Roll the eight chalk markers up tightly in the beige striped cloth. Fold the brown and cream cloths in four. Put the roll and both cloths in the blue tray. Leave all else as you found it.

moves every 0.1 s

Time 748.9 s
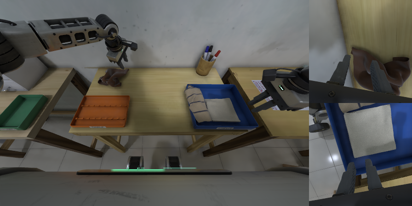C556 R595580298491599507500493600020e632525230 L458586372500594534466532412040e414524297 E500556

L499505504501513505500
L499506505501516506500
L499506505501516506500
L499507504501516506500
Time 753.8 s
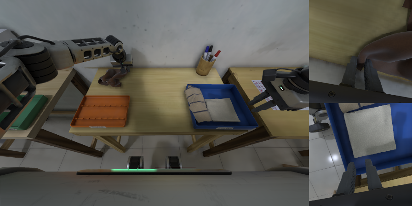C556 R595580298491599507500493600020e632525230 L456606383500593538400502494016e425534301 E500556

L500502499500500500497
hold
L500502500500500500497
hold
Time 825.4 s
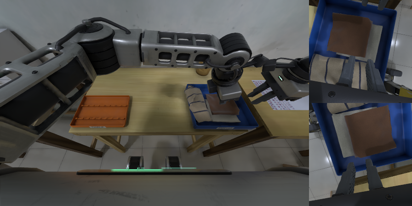C556 R596577306491599509500491600021e632522236 L566577306542590508501509400022e471526300 E500556

L498500501500500500538
L487497503499500501500
L475493505498500503500
L469491506497500503500
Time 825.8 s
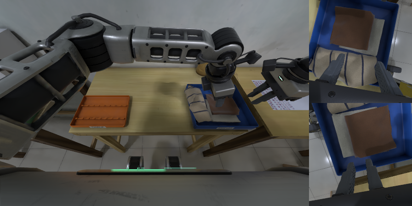C556 R596577306491599509500491600021e632522236 L559575307540591507501507400060e466525302 E500556

L469491506497500503500
L469492507497500503500
L469492507497500503500
L469491506497500504500
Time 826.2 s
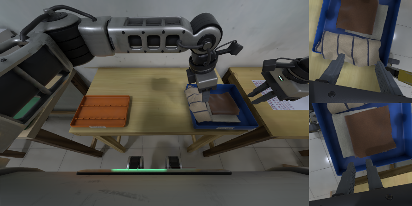C556 R596577306491599509500491600021e632522236 L546572310536593502500502400060e455523304 E500556

L471492505497500503500
L482495504498500502500
L493499502
hold
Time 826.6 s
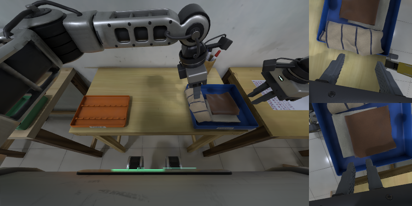C556 R596577306491599509500491600021e632522236 L539570311534594500500500400060e449522305 E500556

hold
R511504506498500500540 L483492501501503503540
R521508511497500499540 L465485502502506505500
R523510513496500499533 L457482503502507506500
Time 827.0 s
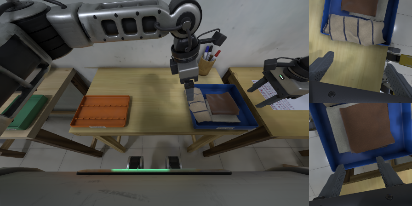C556 R601580309492600506500494600072e631522237 L530566311530595500495502400100e443519305 E500556

R521510512496500499500 L457484502502507507500
R519510510496500499500 L457486502502508507500
R516510508497500499500 L456487502502508506500
R512510506498500499500 L455489502501508505500
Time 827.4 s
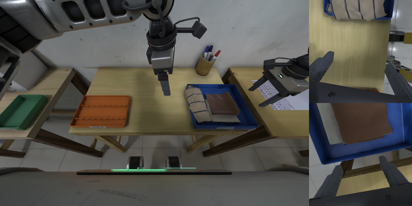C556 R609584313493600500500500600072e631522243 L511560312521598501484504401100e430515303 E500556

R510510505 L454490502501509505500
R509510505 L453491502501509504500
R509510505 L453491502501509504500
R507510504 L454492502501508504500
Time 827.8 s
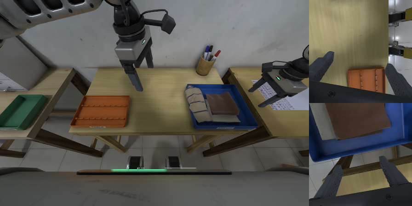C556 R613588315493600500500500600072e631523245 L493557313516599500472505404100e415514297 E500556

R506511503 L456493502501508504500
R504511502 L459495502502509504500
R503511502 L463496501501509504500
R502512501 L467496500501507505500
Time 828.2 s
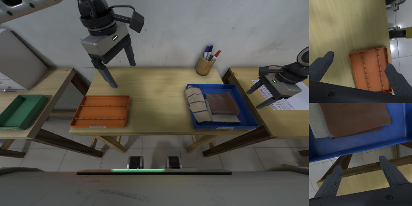C556 R615593316493600500500500600072e630524246 L474554313510599500458505409100e403514290 E500556

R500513500 L471497500500504505500
R499512500e499497503 L474497500500503505500e493500493
R500512500 L476498501500504505500e489495490
R500513500 L478499501500504505500
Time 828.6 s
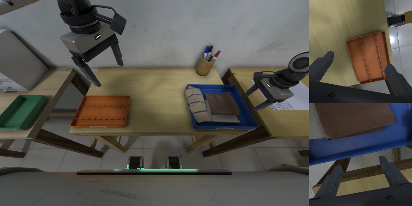C556 R614599316493600500500500600072e630524247 L463553313503600500453502412100e397513286 E500556

R500514499 L482499500500504504500
R500508500 L490499500500502503500
hold
hold
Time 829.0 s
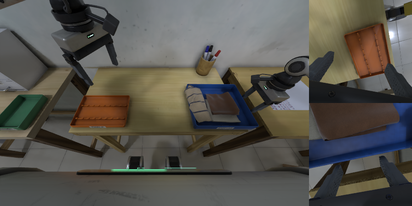C556 R614601316493600500500500600072e630524248 L459552313500600500451500413100e395512284 E500556

R498500500
R496500500e500497502
R495500500e501497502
R496499501e500498501
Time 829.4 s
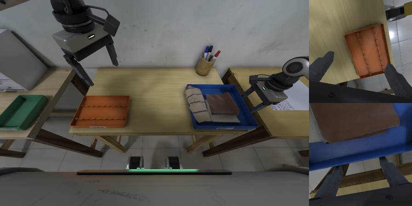C556 R613602316493600500500500600072e630524249 L459553313500600500451500413100e395512284 E500556

R496500500
R496500500
R496500500
R496500500
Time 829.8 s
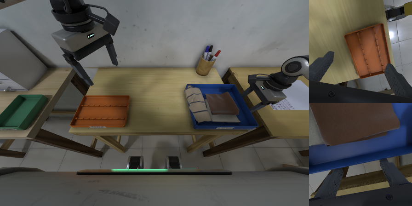C556 R611601316493600500500500600072e630524249 L459552313500600500451500413100e395512284 E500556

R496500500
R496500500
R496500500
R496500500
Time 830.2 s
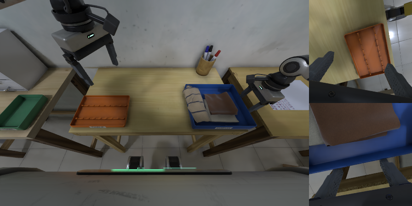C556 R610601316493600500500500600072e630524249 L459552313500600500451500413100e395512284 E500556

R496500500
R496500500
R495500500
R495500500
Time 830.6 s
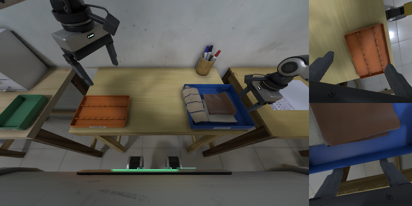C556 R608601316493600500500500600072e629524250 L459552313500600500451500413100e395512284 E500556

R496500500
R497500500
R496500500
R496500500
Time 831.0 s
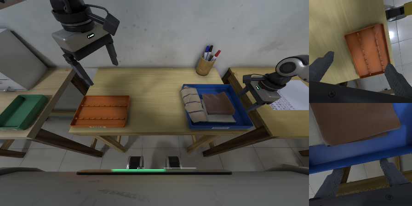C556 R607601316493600500500500600072e629524250 L459552313500600500451500413100e395512284 E500556

R496500501
R496500501
R495500500
R496500500
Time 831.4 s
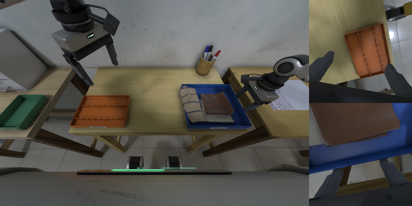C556 R605601316493600500500500600072e629524251 L459552313500600500451500413100e395512284 E500556

R498500500
hold
hold
hold
R503499500
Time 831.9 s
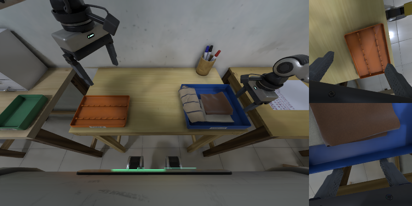C556 R604601316493600500500500600072e629524251 L459552313500600500451500413100e395512284 E500556

R506498500
R507497500
R506495500
R504492499
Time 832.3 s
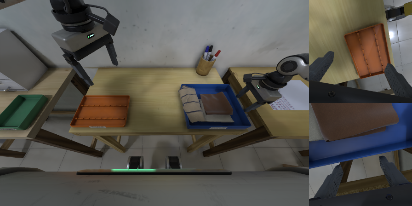C556 R607600316493600500500500600072e629524250 L459552313500600500451500413100e395512284 E500556

R502490499
R501486498
R501481498
R501477497
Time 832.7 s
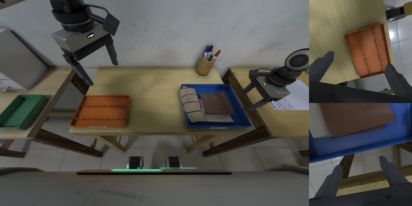C556 R608594315493600500500500600072e630523247 L459552313500600500451500413100e395512284 E500556

R501474496
R500470496
R500469496
R500480497
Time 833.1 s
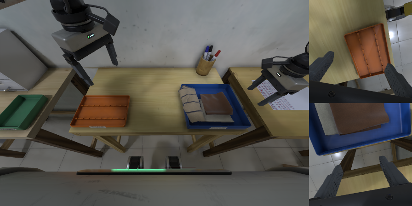C556 R608581314493600500500500600072e631522244 L459552313500600500451500413100e395512284 E500556

hold
hold
hold
hold
R499486494500505501528
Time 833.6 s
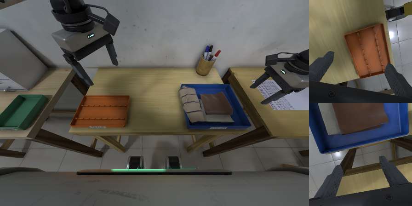C556 R608580313493600500500500600072e631522244 L459552313500600500451500413100e395512284 E500556

R499471488499510502500
R499464486499512502500
R498465486498511502500
R498466485498511503500
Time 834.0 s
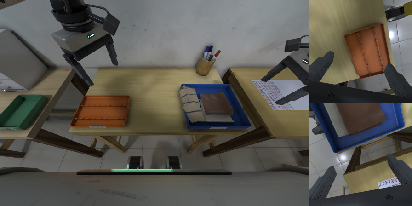C556 R607566308490600500515502599100e631521239 L459552313500600500451500413100e395512284 E500556

R499466485499512503500
R499466485499512502500
R498468487498510502500
R499480492499506502500
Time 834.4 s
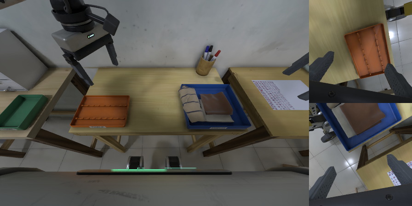C556 R607552302487599500532504595100e632521236 L459552313500600500451500413100e395512284 E500556

R500493497
hold
R500500500499500500500
hold
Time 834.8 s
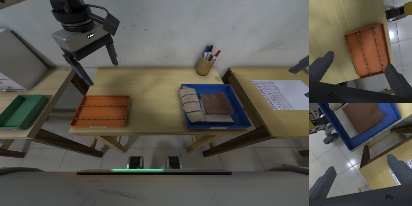C556 R607550301486599500534505594100e632521235 L459552313500600500451500413100e395512284 E500556

hold
hold
hold
hold
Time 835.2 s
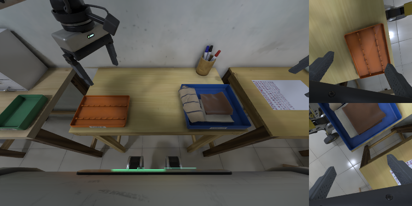C556 R607550301486599500534505594100e632521236 L459552313500600500451500413100e395512284 E500556

hold
hold
hold
hold
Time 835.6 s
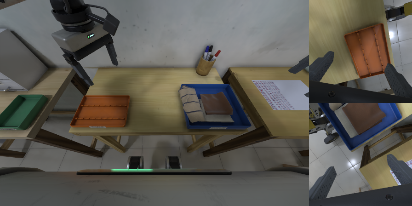C556 R607550301486599500534505594100e632521236 L459552313500600500451500413100e395512284 E500556

done
